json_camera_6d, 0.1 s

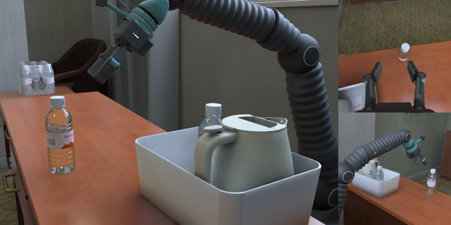R -150 -81 795, -64 77 -5, -35 -22 91, 64. Camera 335, 0 -97 -24
{"arm": {"position": [-0.150, -0.081, 0.795], "rotation": [-0.685, -0.603, -0.408, -0.345, -0.225, 0.911], "gripper": 0.064}}

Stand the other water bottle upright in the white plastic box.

{"arm": {"position": [-0.193, -0.076, 0.811], "rotation": [-0.675, -0.630, -0.384, -0.312, -0.228, 0.922], "gripper": 0.064}}
